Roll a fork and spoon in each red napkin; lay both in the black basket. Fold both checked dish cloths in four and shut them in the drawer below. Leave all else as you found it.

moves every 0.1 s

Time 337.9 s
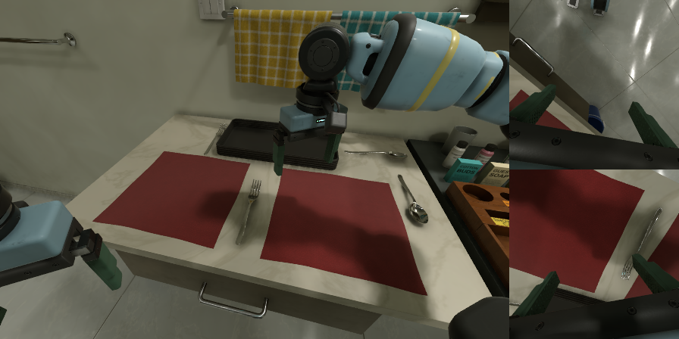C540 R531574344499600500407500464110e602530314 L448574279500600500406500465110e384530238 E480539

hold
E500490
E501464
E501431
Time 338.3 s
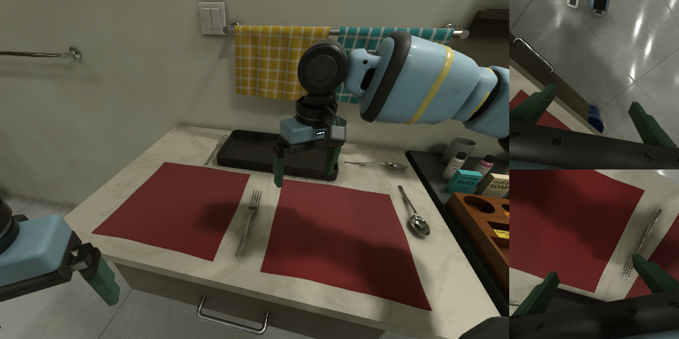C535 R531575344499600500407500464110e602531314 L448575279500600500406500465110e384531237 E480534

E501403
E501393
E501403
E501433
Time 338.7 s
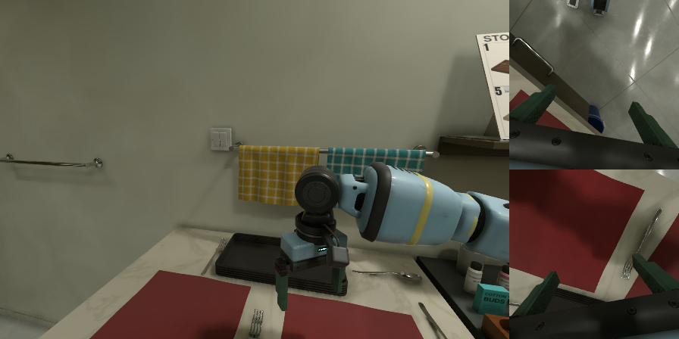C510 R531584343499600500407500464110e602540313 L448584278500600500407500464110e384540236 E480510

hold
hold
hold
hold
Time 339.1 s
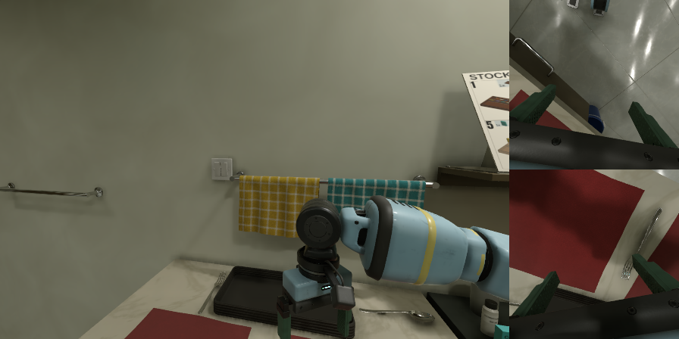C506 R531585344499600500407500464110e602541314 L448586278500600500407500464110e384541236 E480505

hold
hold
hold
E510506
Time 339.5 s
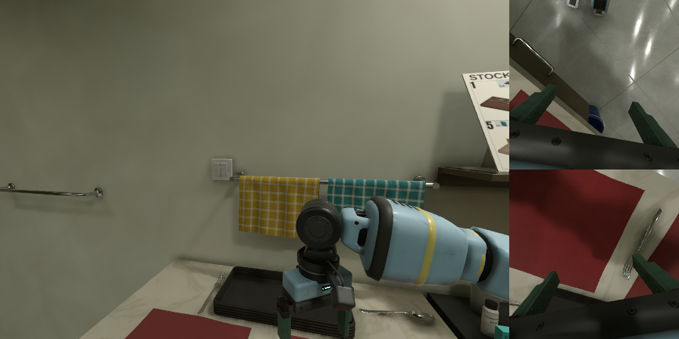C506 R531585344499600500407500464110e602541313 L448586278500600500407500464110e384541237 E480505

E532519
E563538
E595557
E623574
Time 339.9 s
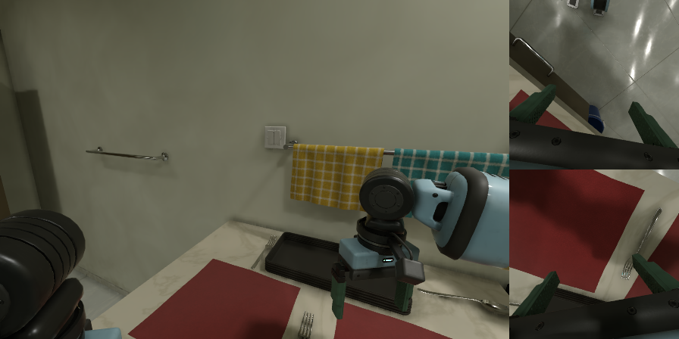C516 R562582332500600500400500492110e622538283 L464582292500600500400500492110e391538270 E496515

E643585
E652591
E650590
E638583
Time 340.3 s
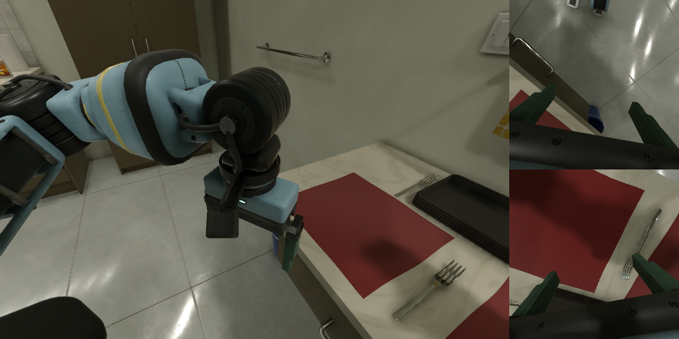C538 R612574278500600501416500554110e630530202 L511575306500600500416500555110e439530334 E533537

E615569
E585551
E550530
hold
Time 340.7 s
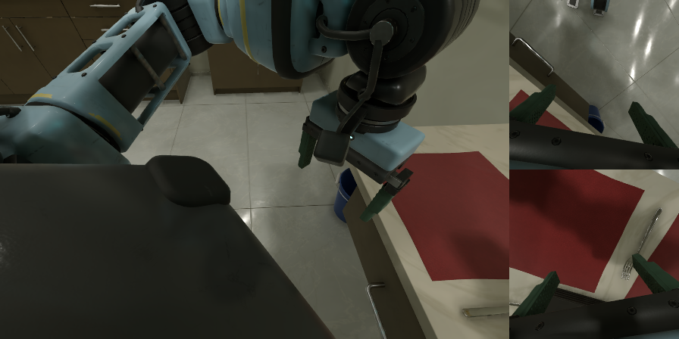C550 R622570239500600501441500581110e611526162 L537571302500600500441500581110e480526353 E554549

hold
hold
hold
hold
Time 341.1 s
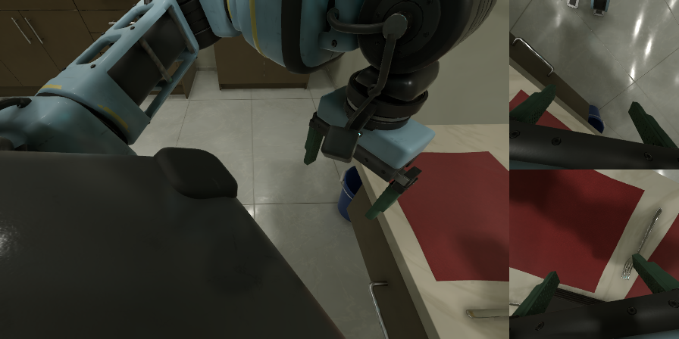C551 R622570237500600501442500582110e610526161 L538571301500600500443500582110e482526353 E555550

hold
E499500
E489499
E468498
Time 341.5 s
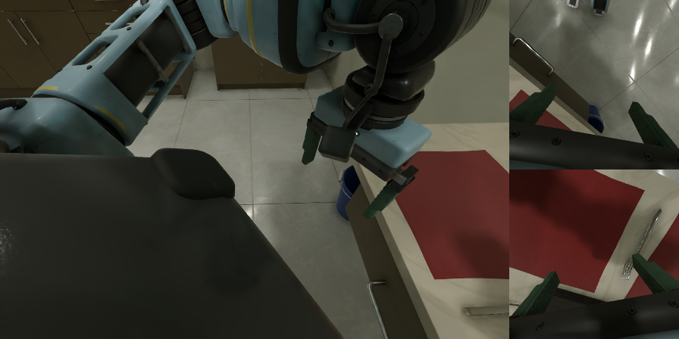C551 R622570240500600501440500580110e612526163 L537571302500600500441500580110e479526353 E554550

E441496
E413494
E387492
E366491
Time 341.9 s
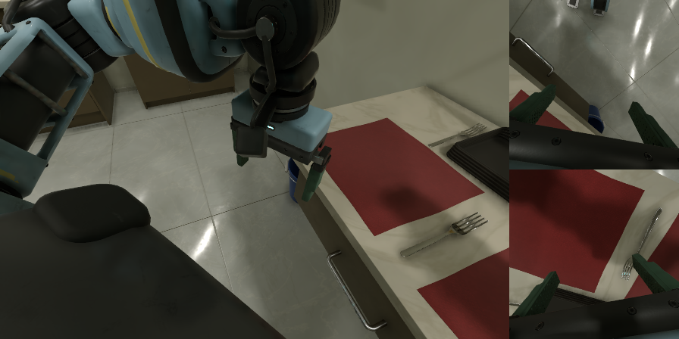C549 R611571283500600501414500552110e630527208 L508571308500600500415500552110e436527333 E531548

E348490
E336489
E330488
E331488
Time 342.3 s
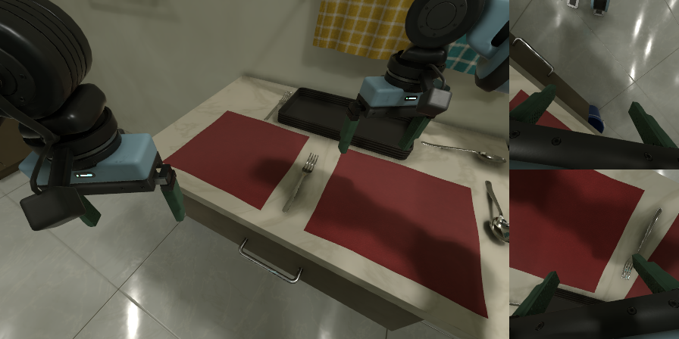C546 R553572338500600500401500483110e616528295 L459572291500600500401500483110e387527262 E491546

E336489
E348490
E365491
E386492
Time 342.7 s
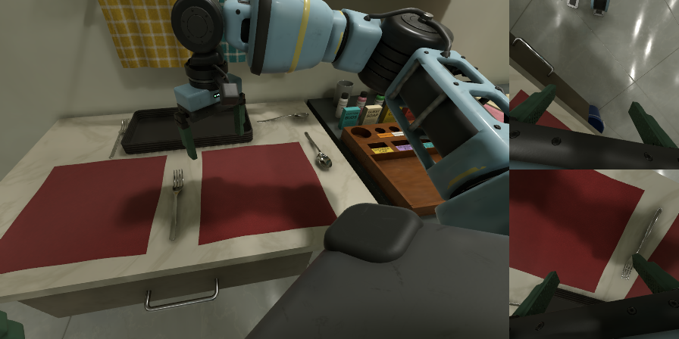C544 R478572344499600500432500426110e555528349 L433573249500600500432500427110e394528183 E453543

E413494
E442496
hold
hold
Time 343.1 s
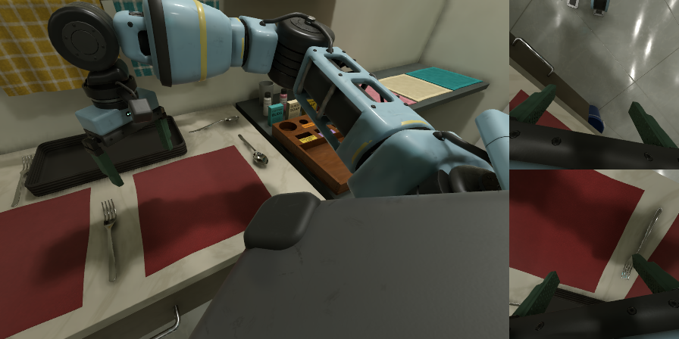C543 R451573333499600500453500412110e524529357 L431573230500600500453500412110e410529156 E438542

hold
hold
hold
hold
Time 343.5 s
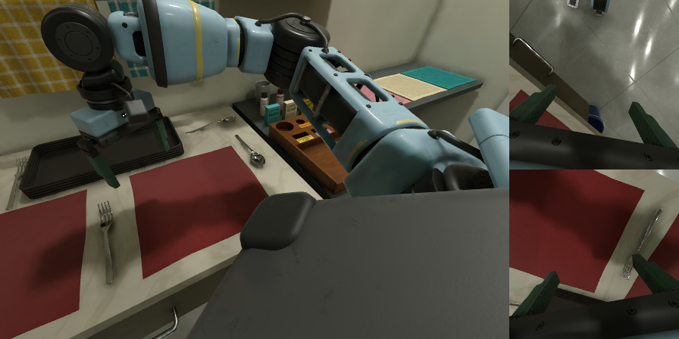C543 R450573333499600500454500411110e523529357 L431573229500600500453500412110e410529155 E438542

hold
B500500497
B501499489
B503498476
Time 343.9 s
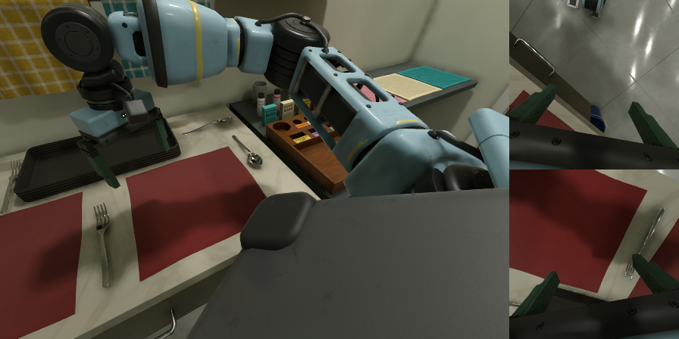C543 R450573333499600500454500411110e522529357 L431573229500600500453501412110e411529154 E438542

B504497462
B505495449
B506494440
B507494434
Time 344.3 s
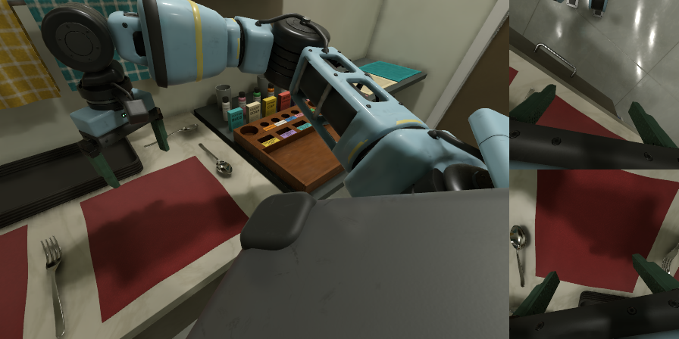C543 R450573333499600500454500411110e520529356 L431573229500600500453500412110e412529152 E438542

B507494428
B507494425
B507493426
B507493431
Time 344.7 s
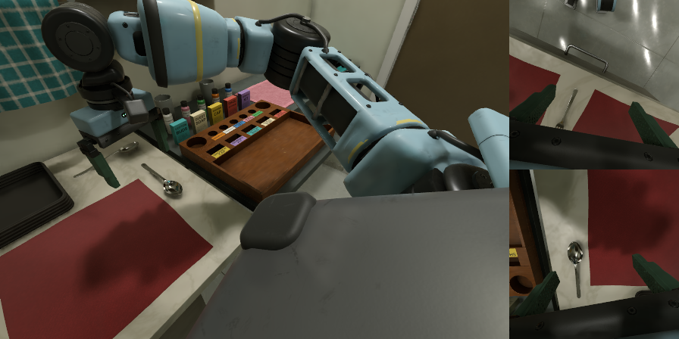C543 R450573333499600500454499411110e520529356 L431573229500600500453500412110e412529152 E438542

B507494436
B506496444
B505496454
B503497466
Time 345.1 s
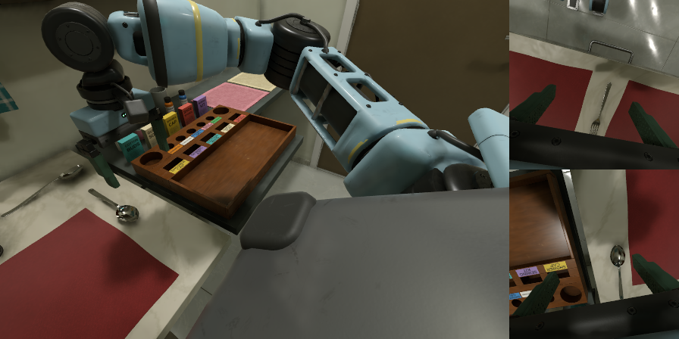C543 R450573333499600500454499411110e522529357 L431573229500600500453500411110e411529154 E438542

B502498479
hold
hold
hold
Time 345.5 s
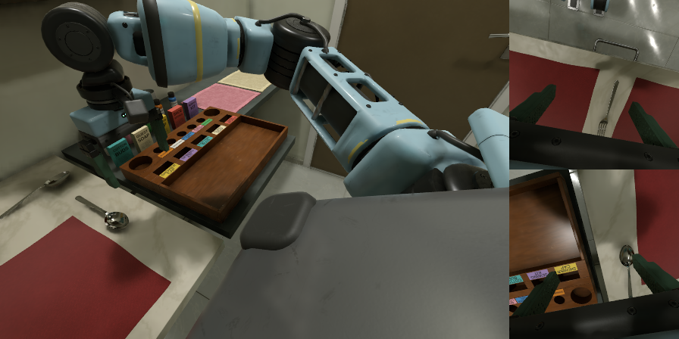C543 R450573333499600500454500411110e523529357 L431573229500600500453500412110e410528156 E438542

hold
hold
E503500
E519501
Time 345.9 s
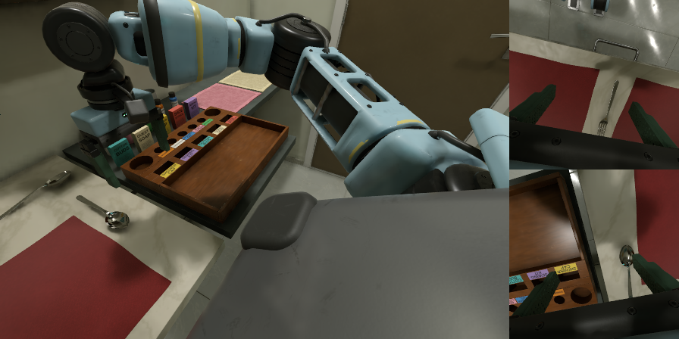C543 R451573333499600500453500412110e524529357 L431573230500600500453500412110e410529156 E438542

E547502
E581504
E611505
E632506
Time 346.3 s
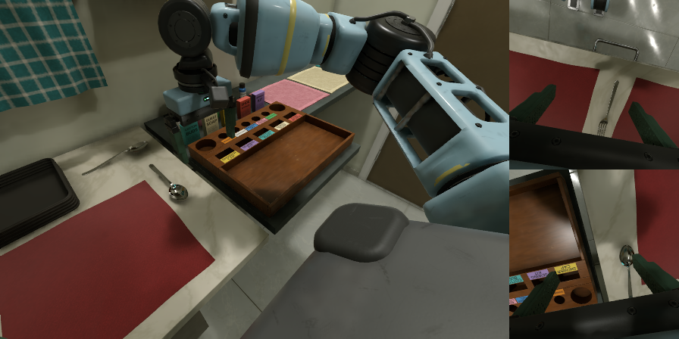C544 R489572346499600500425500433110e567528343 L435573256500600500425500434110e390528194 E459543

E642507
E637507
E621506
E593504
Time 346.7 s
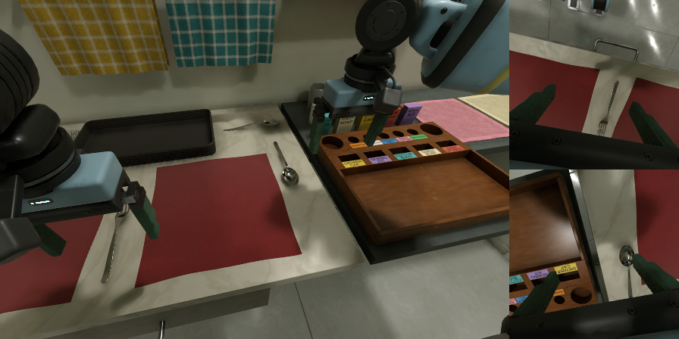C545 R555572337500600500401500485110e618528292 L460572292500600500401500486110e388528265 E492545

E557502
hold
hold
hold
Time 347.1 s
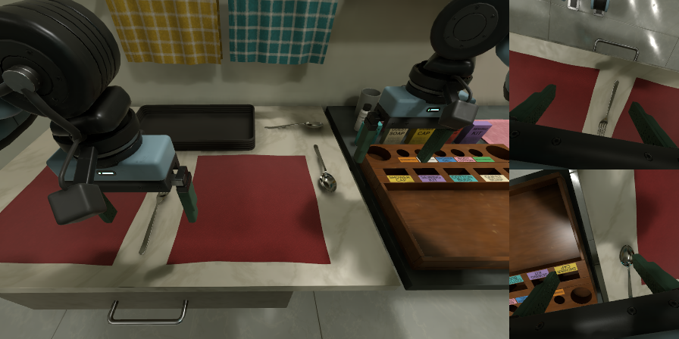C546 R569572329500600500400500499110e625528276 L469572298500600500400500500110e394528281 E500545

hold
hold
hold
R497502504500500500494 L498502503500488500494
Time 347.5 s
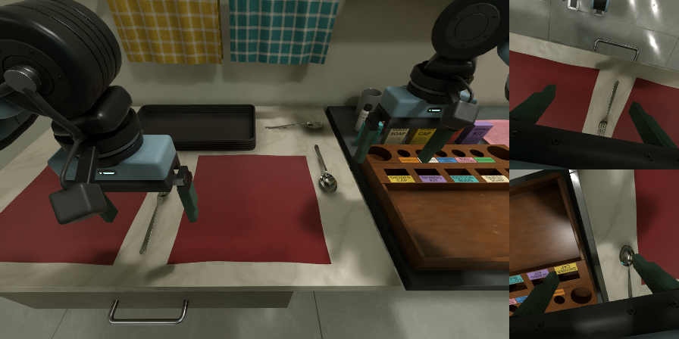C546 R569572329500600500400500499110e625528276 L469572298500600500400500498109e394528281 E500545

R494505508500500500489 L495504507500475500489
R492506510 L494506509500470500500
R493506510500501500483 L494506508500470500494
R493505510 L494505508500470500500e495498496
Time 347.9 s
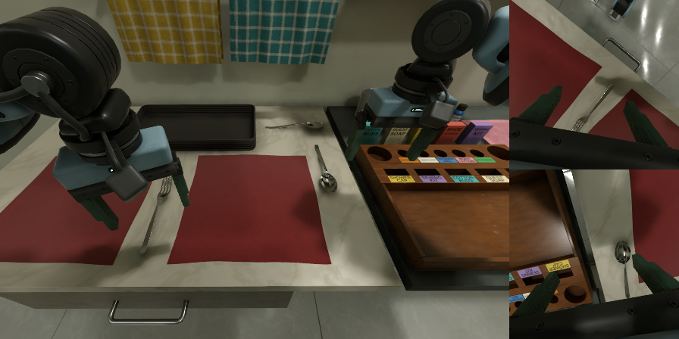C546 R566574334500600500400500500105e622529279 L466575301500600500411500455093e393528280 E500545

R493505510500500500477 L494504508500471500494e498497497
R493505510 L494504508500471500500e496500497
R493506510500500500494 L495505508500470500494e497501498
R493505510 L495505508500470500500e498499498
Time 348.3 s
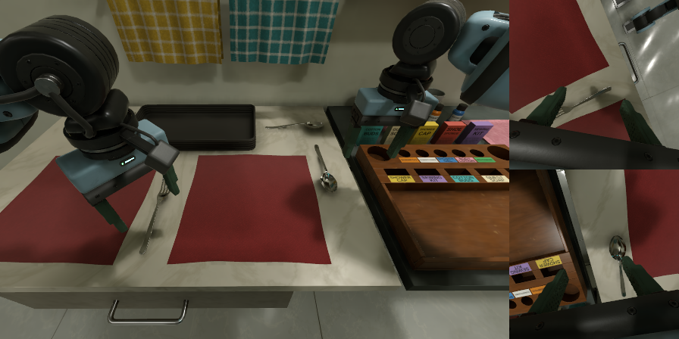C546 R563576338500600500400500500081e618529282 L464577305500600500440500420081e391528279 E500545

R493506510500501500495 L495505508500471500495e498499498
R493506510 L494505508500471500500e498500498
R493505510500500500494 L494505508500470500494e498500498
R493505510 L494505508501470500500
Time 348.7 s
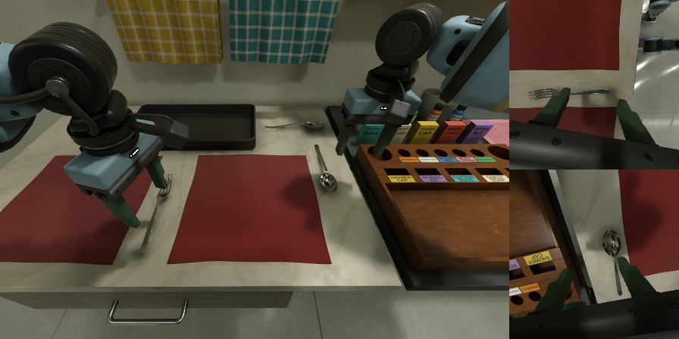C546 R560578342500600500400500501070e613530285 L461579308500600500481500402070e390527278 E500545

R493506510500500500494 L494505508501471500494
R493507510 L495507508500469500500
R493509510500501500495 L495510508500467500495
R493511510 L495511508500466500500
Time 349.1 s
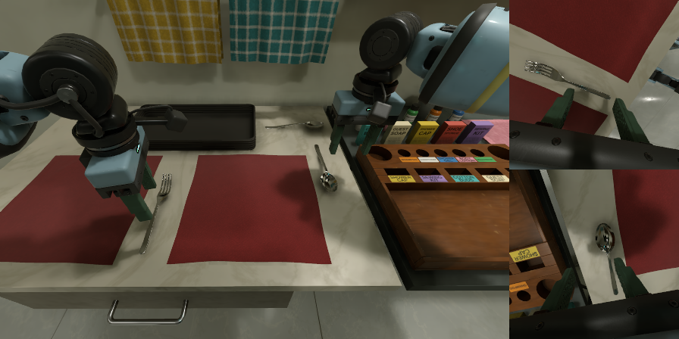C546 R557582347500600500400500502059e609532288 L459582312500600500528500404059e389529278 E500545

R493511510501500500494 L495511509500466500494e500500500
R494510510 L495510509500466500500
R494510510500501500494 L495509509500466500494
R494511510 L494511508500466500500
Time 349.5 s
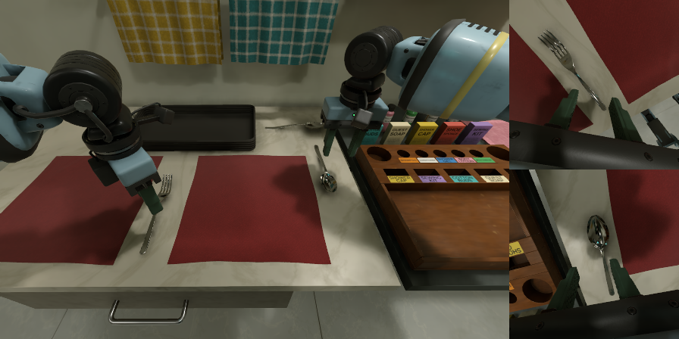C546 R554587351500600500400500502047e604534291 L456587316500600500572500431047e389530278 E500545

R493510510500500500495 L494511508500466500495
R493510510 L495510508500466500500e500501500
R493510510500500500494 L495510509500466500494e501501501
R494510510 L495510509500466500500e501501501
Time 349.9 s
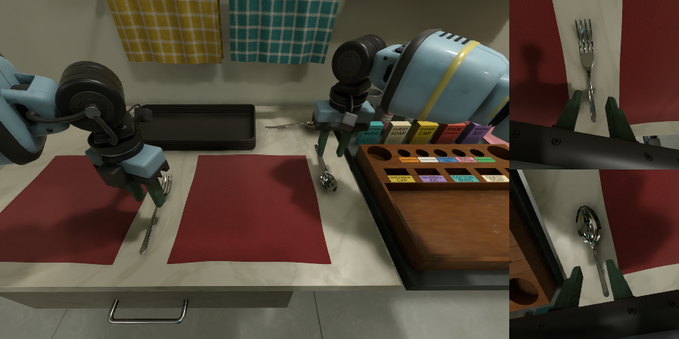C546 R551592356500600500400500502036e599537294 L454592320500600500597500476036e389531278 E500545

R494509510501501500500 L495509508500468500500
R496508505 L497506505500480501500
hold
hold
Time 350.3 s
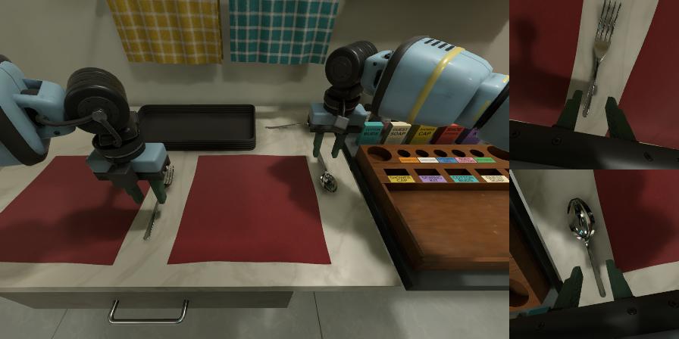C546 R550594357500600500400500503036e596538295 L453594321500600500600500500036e389532278 E500545

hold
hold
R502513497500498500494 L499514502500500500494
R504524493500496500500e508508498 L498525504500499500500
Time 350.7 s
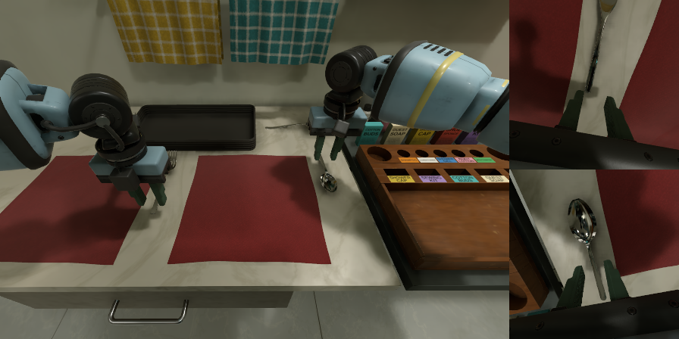C546 R550598357500600500400500501030e597539295 L452598322500600499600500500030e389533279 E500545

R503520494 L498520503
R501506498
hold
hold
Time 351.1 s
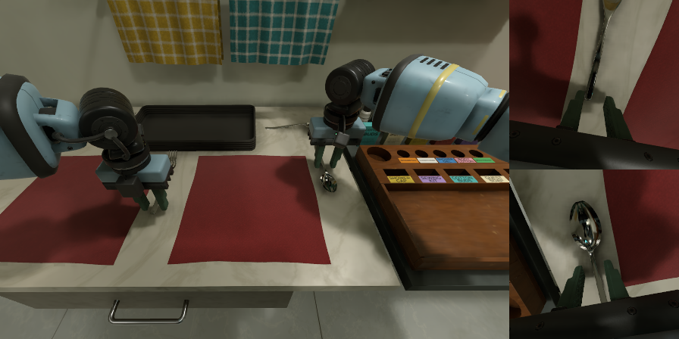C546 R551601356500600500400500499030e598541294 L452601322500600500600500501030e389535279 E500545

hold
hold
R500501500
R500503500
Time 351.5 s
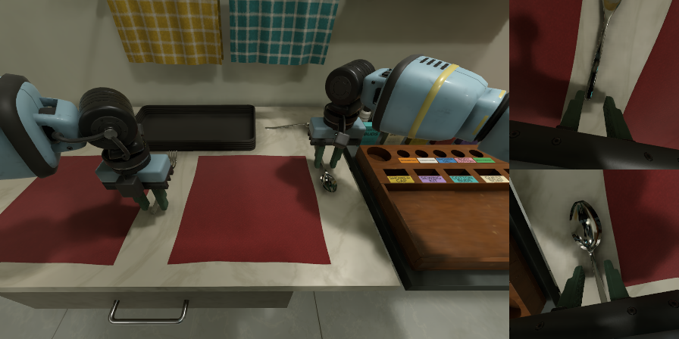C546 R551601356500600500400500499030e598541294 L452601322500600500600500501030e389535279 E500545

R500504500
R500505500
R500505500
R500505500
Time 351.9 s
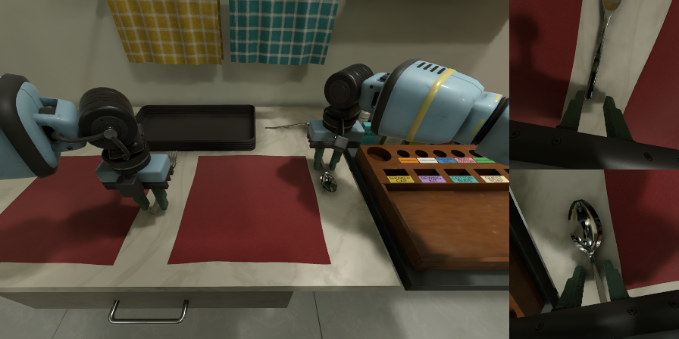C546 R551603356500600500400500499030e598542294 L452601322500600500600500501030e389535279 E500545

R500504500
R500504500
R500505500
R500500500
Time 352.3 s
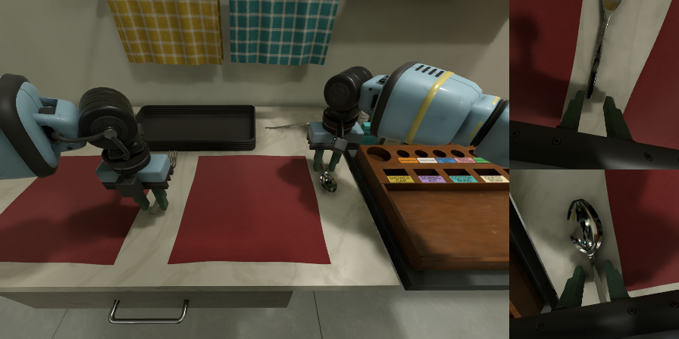C546 R551604356500600501400500499030e598543295 L452601322500600500600500501030e389535279 E500545

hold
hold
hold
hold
